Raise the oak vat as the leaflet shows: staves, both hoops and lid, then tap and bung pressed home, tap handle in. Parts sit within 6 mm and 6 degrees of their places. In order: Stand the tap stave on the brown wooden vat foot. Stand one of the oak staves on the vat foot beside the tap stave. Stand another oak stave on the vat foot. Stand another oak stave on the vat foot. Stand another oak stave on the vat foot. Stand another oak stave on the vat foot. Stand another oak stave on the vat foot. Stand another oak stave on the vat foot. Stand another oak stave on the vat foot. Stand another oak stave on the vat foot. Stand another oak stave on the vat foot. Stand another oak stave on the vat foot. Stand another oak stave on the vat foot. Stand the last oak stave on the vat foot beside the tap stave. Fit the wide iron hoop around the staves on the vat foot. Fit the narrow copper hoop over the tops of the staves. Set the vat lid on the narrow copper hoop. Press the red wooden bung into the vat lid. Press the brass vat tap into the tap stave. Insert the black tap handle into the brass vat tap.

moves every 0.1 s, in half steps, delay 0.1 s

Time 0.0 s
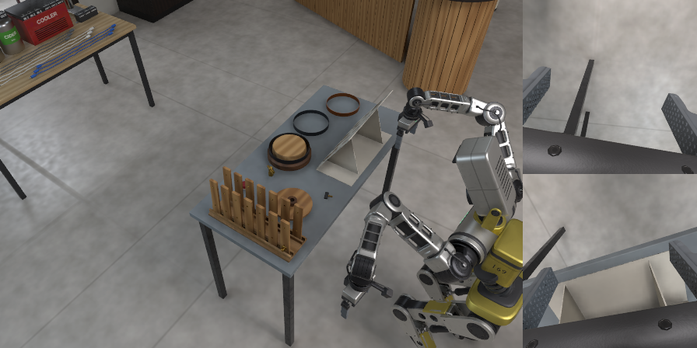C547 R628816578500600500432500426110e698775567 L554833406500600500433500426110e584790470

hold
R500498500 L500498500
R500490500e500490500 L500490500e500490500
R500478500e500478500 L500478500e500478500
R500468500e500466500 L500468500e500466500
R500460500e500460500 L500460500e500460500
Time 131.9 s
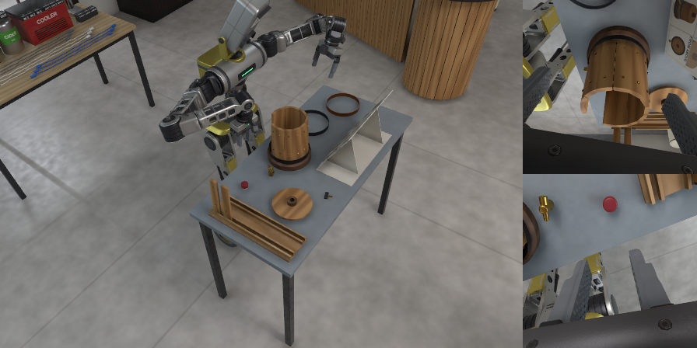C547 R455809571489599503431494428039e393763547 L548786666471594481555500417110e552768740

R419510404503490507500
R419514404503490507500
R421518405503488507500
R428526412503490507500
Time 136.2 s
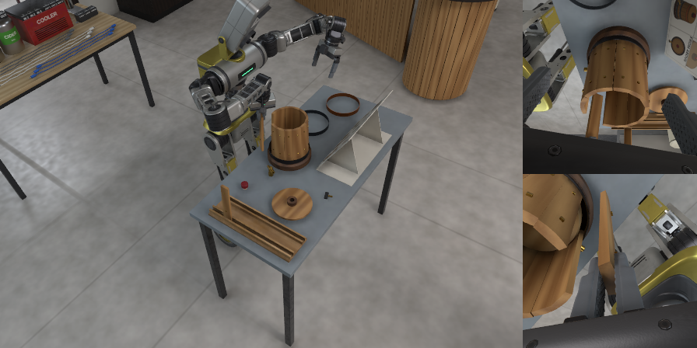C547 R480812618492599515403495476011e444752550 L548786666472594481555500416110e552768739

R532510513
R515506505
hold
hold
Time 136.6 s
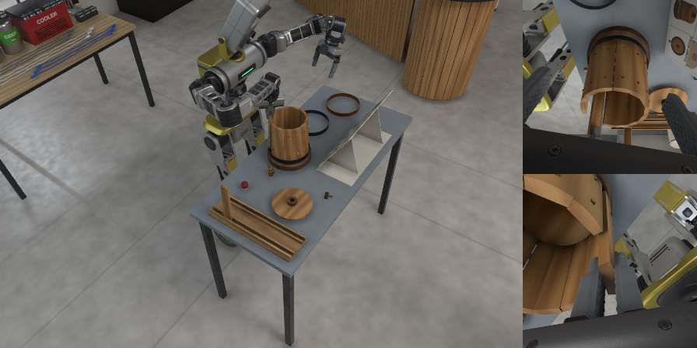C547 R488814623493598516402496481011e452753554 L548786666471594481555500416110e552768739

hold
R501506494
R502514490
R502526492
R500534498
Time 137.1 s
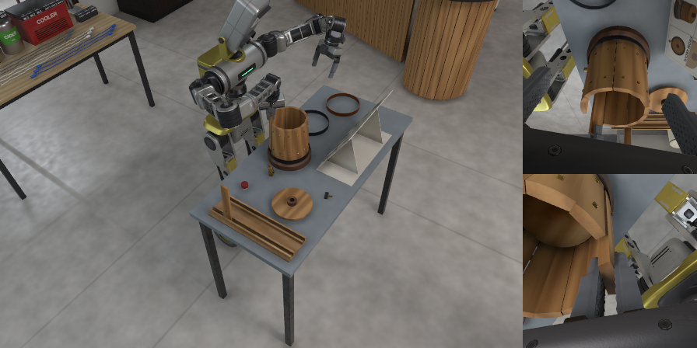C547 R488816622493598516402496481011e452754553 L548786666471594481555500416110e552768740

R500536500
R500530500
R500522500
R500514500
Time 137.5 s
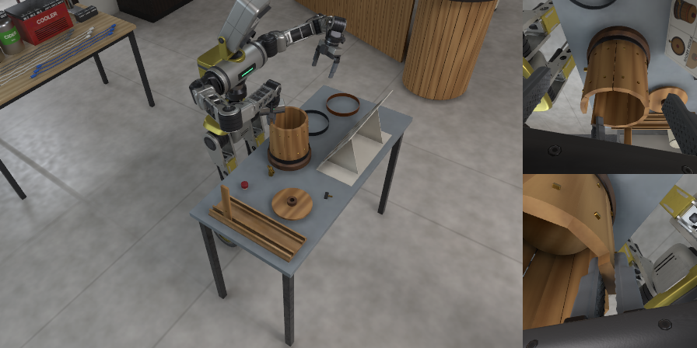C547 R488824622494598516402497481011e453758553 L548786666471594481555500417110e552768740

hold
hold
hold
R498500500500500500510
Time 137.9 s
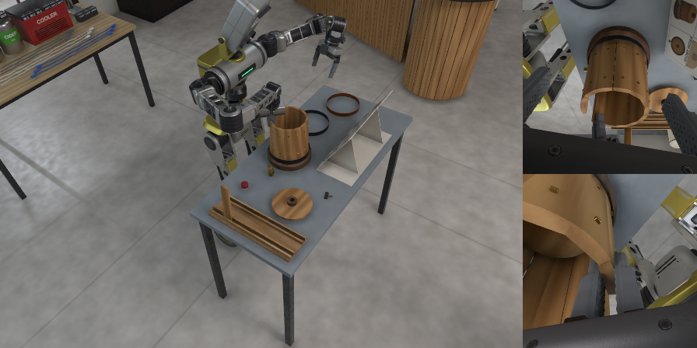C547 R488825622494598516402497481011e453759553 L548786666471594481555500417110e552768740

R498500500500500500504
hold
hold
R502496500
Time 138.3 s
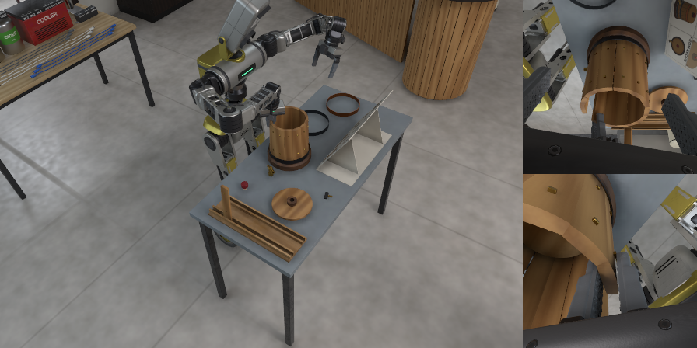C547 R488825622494598516402497481015e453759553 L548786666471594481555500417110e552768740

R502490500
R500480500
R500468500
R502456500
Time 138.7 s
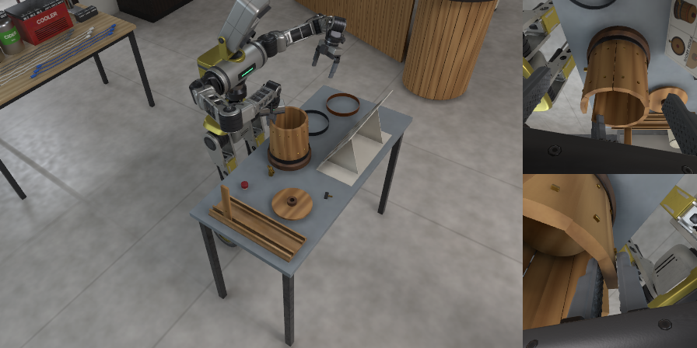C547 R488822622494598516402497481015e452757553 L548786666471594481555500416110e552768740

R502448500
R496446489500480498500
R484446466501446494500
R473456443504420491504
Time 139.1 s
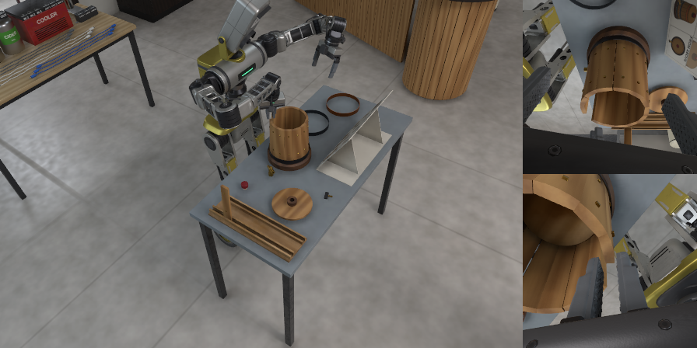C547 R488811620493599516405498470015e448753552 L548786666471594481555500417110e552768740

R462476427504410489500
R457494420504406489504
R457502418506404491500
R457506418506404491504e416532479
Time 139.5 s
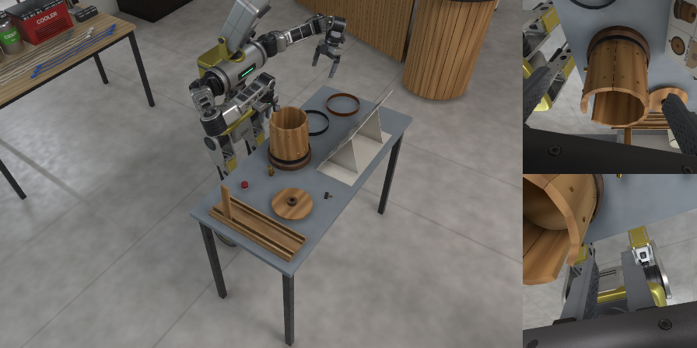C547 R479806604492599514444507418023e431760545 L548786666471594481555500416110e552768740

R458508416506404491500e415528485
R458508416506402491504e418526492
R457508418508402491500
R457508418508404491503
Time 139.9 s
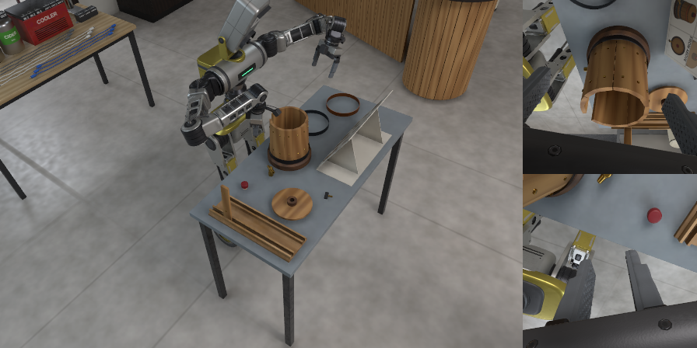C547 R470808586489599512512513402031e413766543 L548786666471594481555500417110e552768740

R457508418508404491500
R457508418507404493505
R457508418509404494500
R460508416509402494500
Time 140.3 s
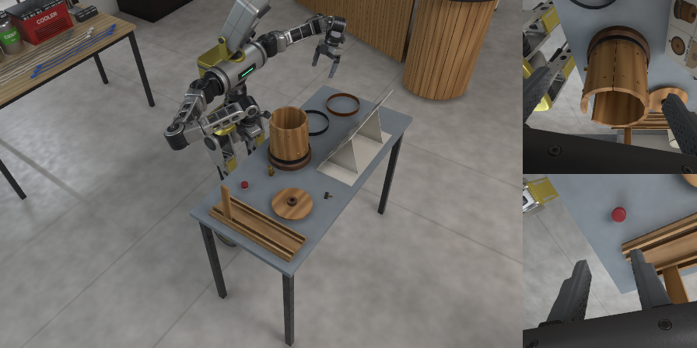C547 R460809568487599510574516434039e398770545 L548786666471594481555500417110e552768740

R458508416509402494500
R457508418511404496500
R457510418511404496500
R459514418511402496503
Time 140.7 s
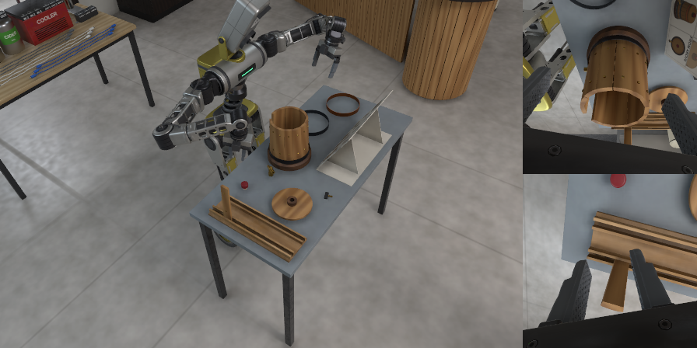C547 R451811551485598508599515500039e388771548 L548786666471594481555500417110e552768740

R459518418511402496500
R464526427511408496500
R469534441511418498500
R480536459508438500503
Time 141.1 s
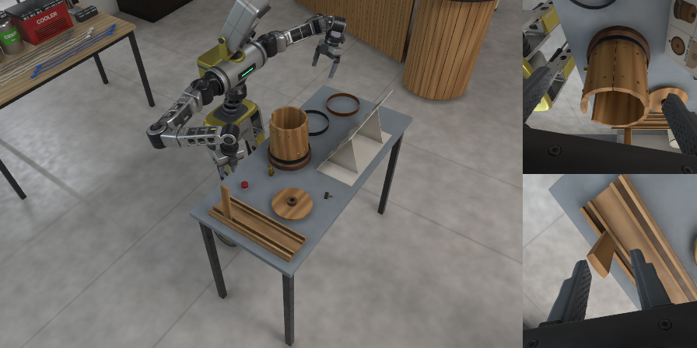C547 R443815536483598506581510558039e383772550 L548786666471594481555500417110e552768740

R492530480504464499500
R497520495502484498500
R500508500500494500500
R500502500
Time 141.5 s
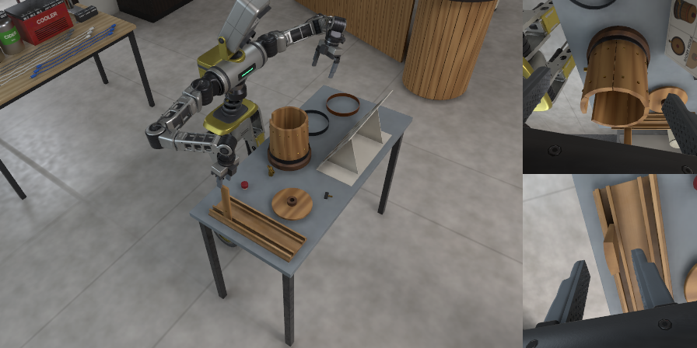C547 R440821530482598506559506580042e382773551 L548786666471594481555500417110e552768739

hold
hold
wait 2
R500522500500500500496
R498542498500500500486
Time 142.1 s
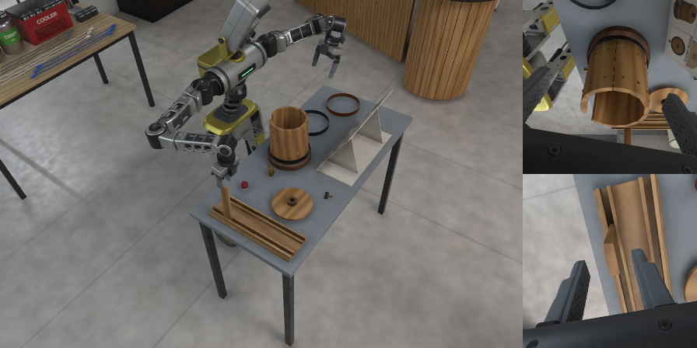C547 R440822530482598505559507581042e382773551 L548786666471594481555500416110e552768739

R496550497
R496544497500500500496
R498528498
R500514500498500500476
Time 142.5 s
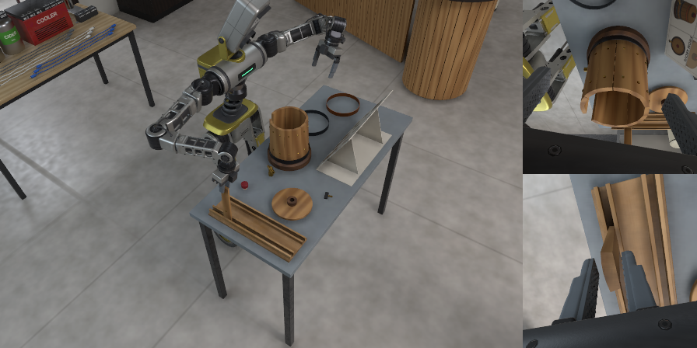C547 R440831530482598505559507581024e382774551 L548786666471594481555500416110e552768739

hold
R500504500500500500500
hold
R500502500
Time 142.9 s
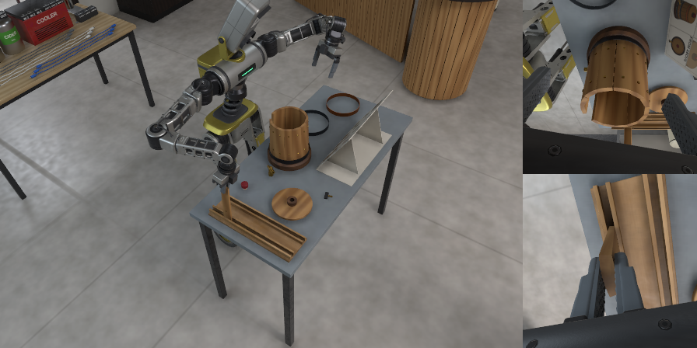C547 R440832530482598505559507581011e382774551 L548786666471594481555500416110e552768739

R500492500
R500478502
R502452509
R509436524500504502500e505486497
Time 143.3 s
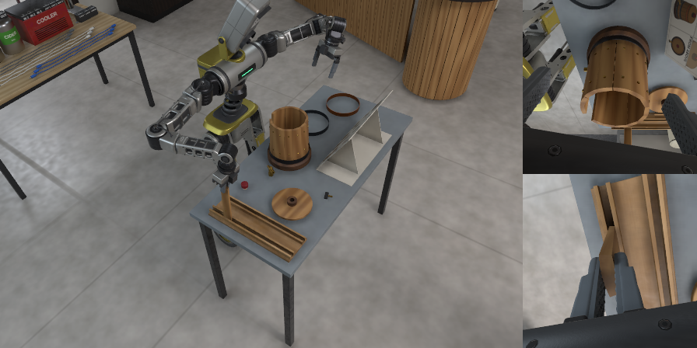C547 R440829530482598505559507581011e382774551 L548786666471594481555500417110e552768739

R523444566498516508500e519488487
R536466603497530514500e539496479
R543484621496536518500e556502475
R546492624497538516500e569502471
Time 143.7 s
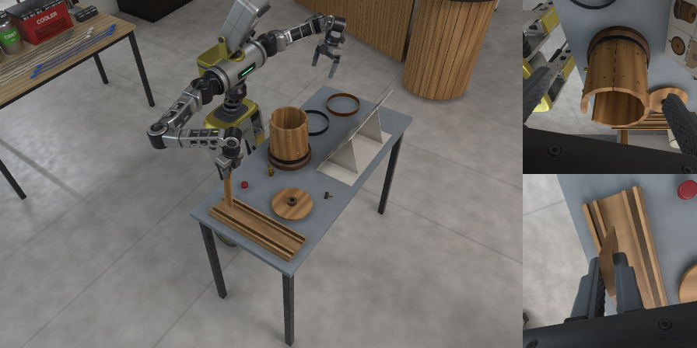C547 R445819546476597506570513571011e389772548 L548786666471594481555500416110e552767740

R551494622496538511500e581502473
R555494621494538509500e595498474
R559492622495540505500
R561490621496542501500
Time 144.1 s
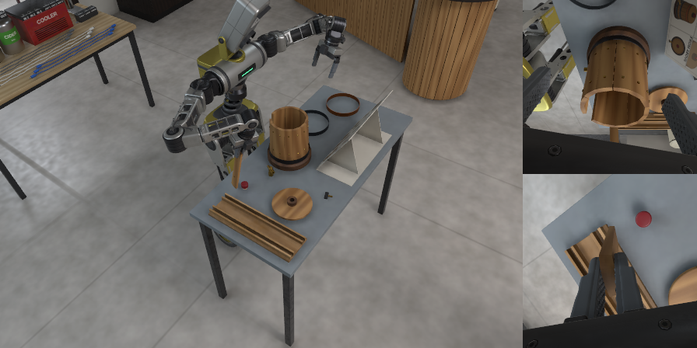C547 R457818572470595509585522548011e409772543 L548786666471594481555500417110e552768739

R561488622496542497500
R556486626495542493500
R545484630496544489500e601482514
R537486632497546485500e598474522
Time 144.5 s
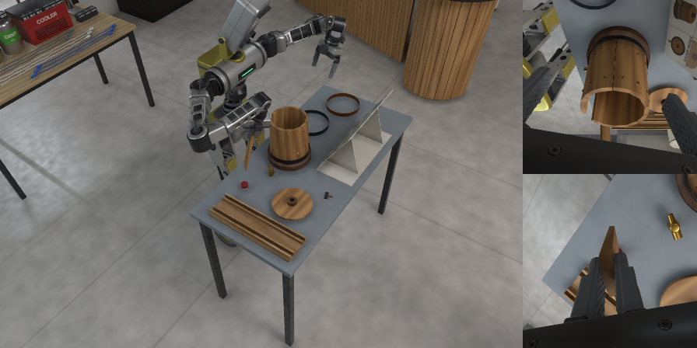C547 R469815598476596513596521519011e432770544 L548786666471594481555500417110e552768739

R532488633499546484500e600472530
R531492629502546482500e602470543
R541502608502542482500
R549510579504534482500
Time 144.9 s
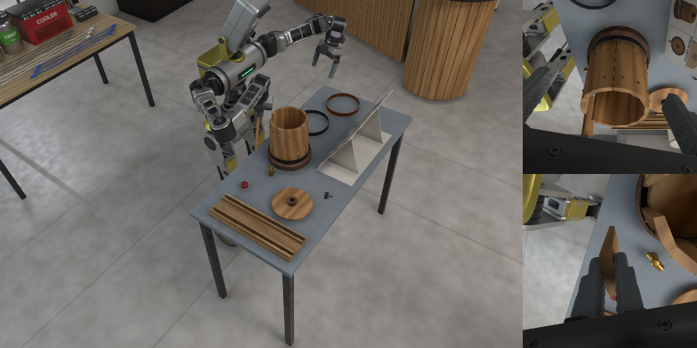C547 R476813625493598516599509486011e453764552 L548786666471594481555500416110e552768739

R545510540504520489500
R533508511
R516506499500502498500
R506502499
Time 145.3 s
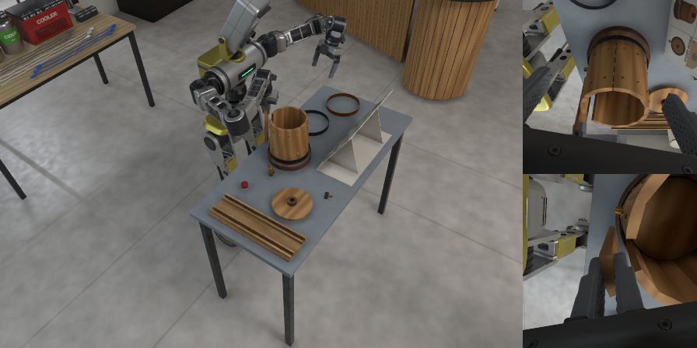C547 R484815632501598518596504474011e458764555 L548786666471594481555500416110e552768739

R502500500
hold
hold
R509502498
R515504495
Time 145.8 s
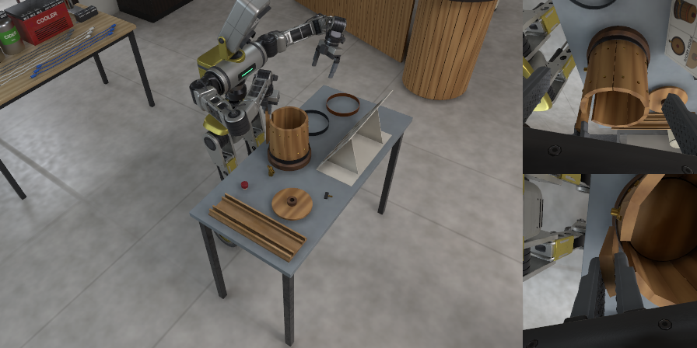C547 R485815632502598517596503474011e458764555 L548786666471594481555500416110e552768739

R514504493
R507504493
R505504497
R506504501
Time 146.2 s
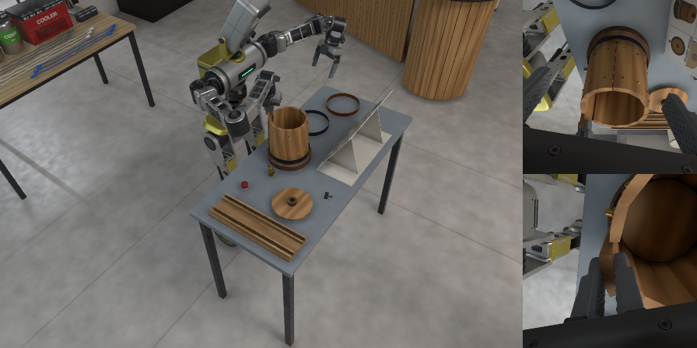C547 R487816631502598518597503474011e458765555 L548786666471594481555500417110e552768739

R508504502
R506504499
R502512498
R500522500
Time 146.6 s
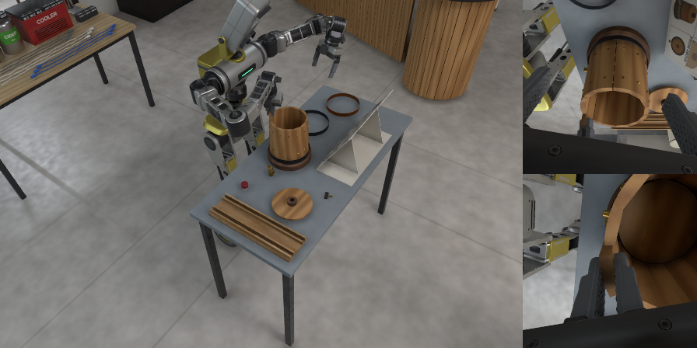C547 R489817631501598517596503474011e459766555 L548786666471594481555500417110e552768739

R500530500
R500532500
R498526500
R498518500
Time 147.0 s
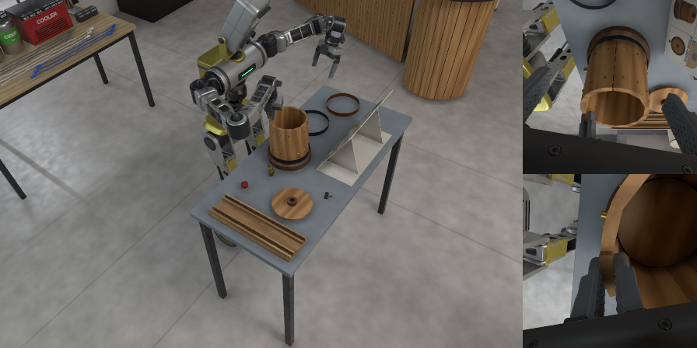C547 R489824631502598518597503474011e459770555 L548786666471594481555500417110e552768739

R500510500
hold
hold
R500502500500500500510
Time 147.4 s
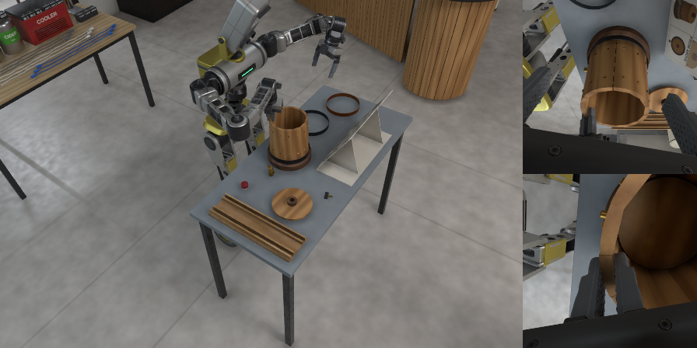C547 R488825631502598518596503474011e459770555 L548786666471594481555500416110e552768739

R500502500500500500504
hold
R500500500
R500498500
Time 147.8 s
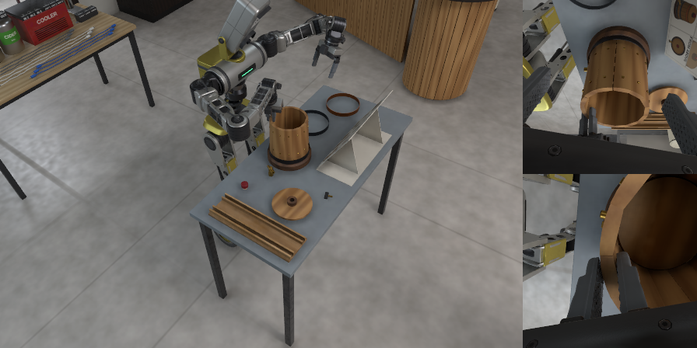C547 R488825631502598518596503474015e459771555 L548786666471594481555500417110e552768739

R500492500
R500482500
R502472500
R502462498
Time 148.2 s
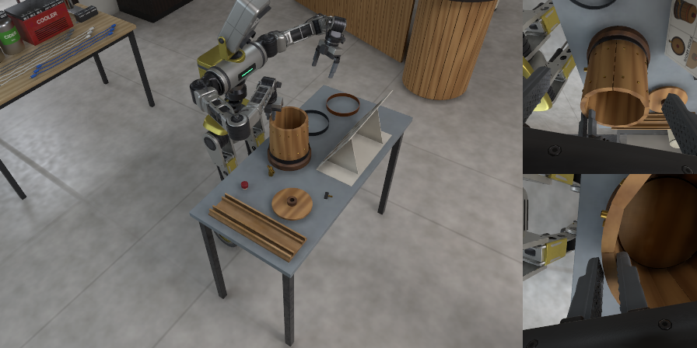C547 R488823631502598518596503474015e459769555 L548786666471594481555500417110e552768739

R502456498
R502450500
R500448500
R500456500e497468504
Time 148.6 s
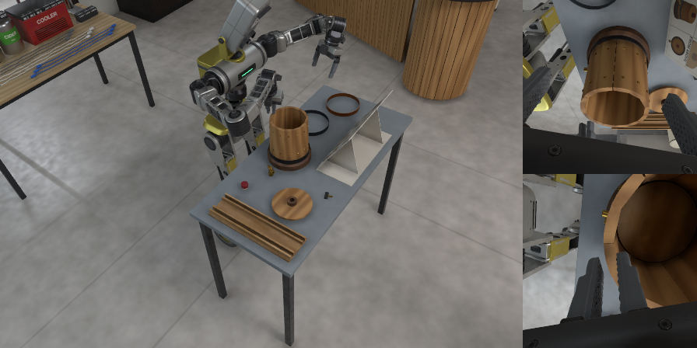C547 R489811631502598518597503474015e459763555 L548786666471594481555500416110e552768739

R500472500
R500486500
hold
hold
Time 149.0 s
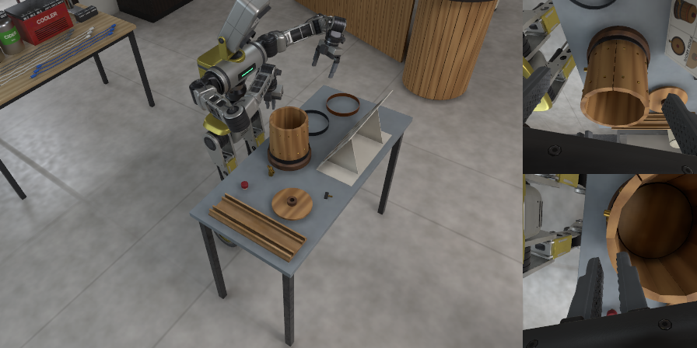C547 R489807631502598518596503474015e458760556 L548786666471594481555500416110e552768739

hold
B496500501
B486500502
B472500503
B458500504
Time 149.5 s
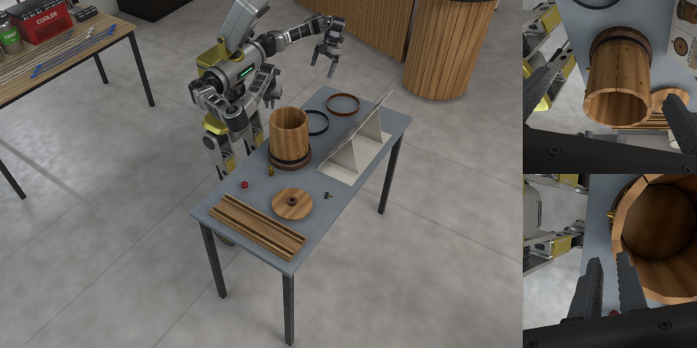C547 R487808633501598518597503474015e457760557 L546787668471594481555500417110e550768741

B447500505
B442500506
B441499506
B444499506
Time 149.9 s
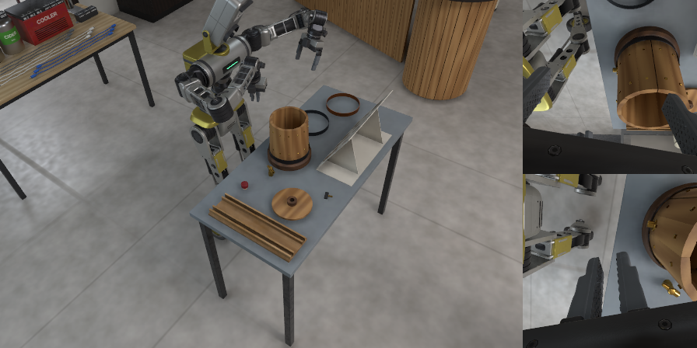C547 R466807650501598518597503476015e437760574 L524786687472594480557500418110e527768760

B451500505
B462500504
B475500502
hold
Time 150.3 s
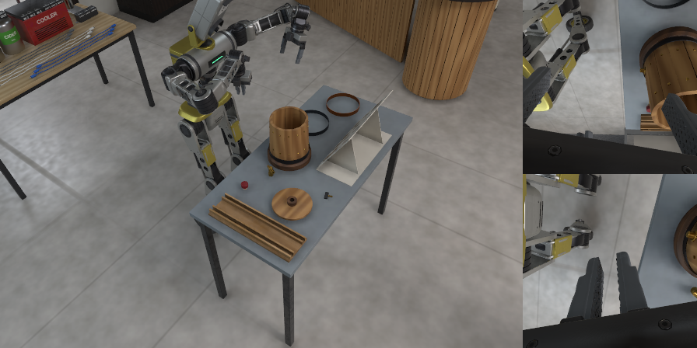C547 R452807661501598517597503477015e425760585 L510786699472594480558500418110e512768772

hold
hold
hold
hold
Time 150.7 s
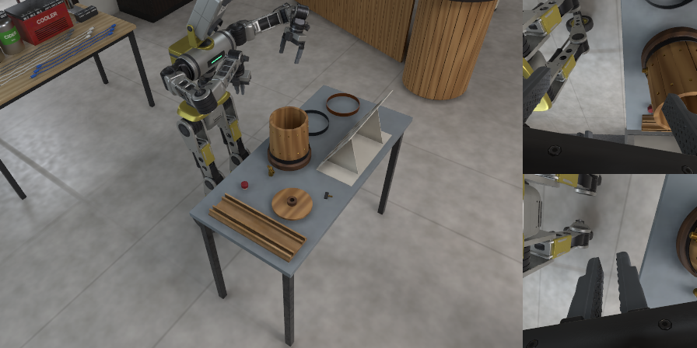C547 R453808661501598518597503477015e425760585 L511786698472594480558500418110e512768772

hold
hold
R502490500500502500500 L504490501498508498500
R508484502500506498503 L508486500495520497500
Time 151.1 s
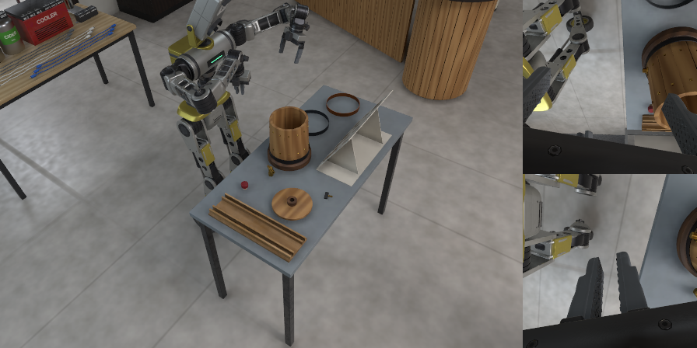C547 R453807661501598518597503477015e425760585 L511786699472594480557500418110e512768772

R531496508500514498500 L525510499487538491500
R554516513500520498518 L543544500482556488500
R568540518499526496500 L555568503478572485500
R570556518499530494518 L556580503475582483500
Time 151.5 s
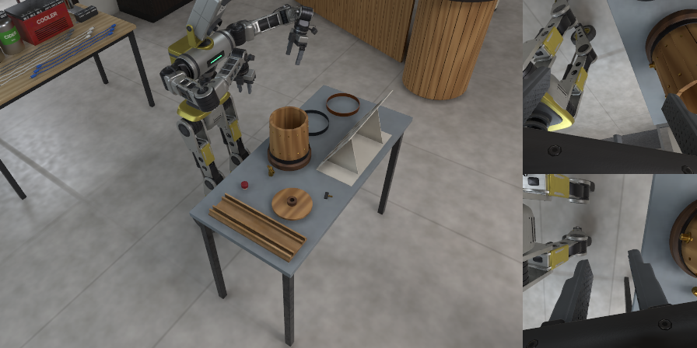C547 R463810663506598517593501463036e429760589 L519793699472594480520485403110e512771772

R570564518501530494500 L553586502473586480500
R570564516503530495517 L553588502472588478500
R570566516503530495500 L553590502472588478500
R570566518504530493517 L553590502473586480500
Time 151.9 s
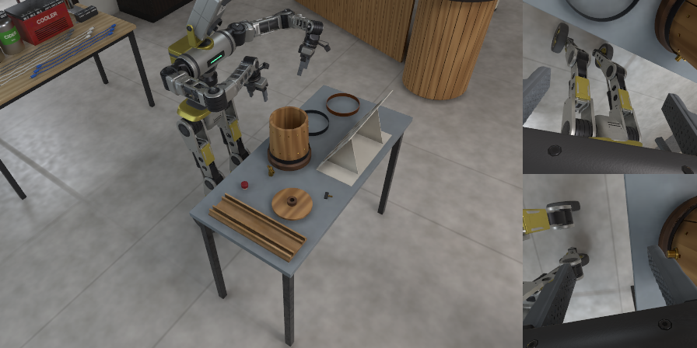C547 R476822667512598516584499446071e435765593 L529809699472594479463469412110e512776772

R572566519504532493500 L553588500473586480500
R572566519504532493519 L553586500474588478500e507520483
R570566516504530493500 L553588502472588478500
R568566516506530493503 L553588500472586478500
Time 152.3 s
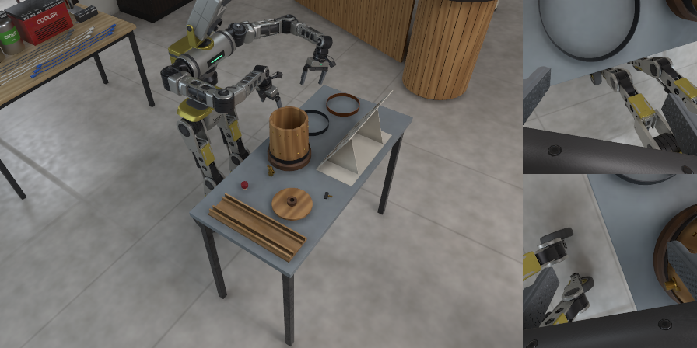C547 R493838671520597514567497426107e443775603 L542831699472593479412466468110e513782768

R570568518506530493500 L551588500474586478500
R570568518506530493500 L551588502474588478500
R566570517507530493500 L549590502472588478500
R560572514507530493500 L545590501474586478500
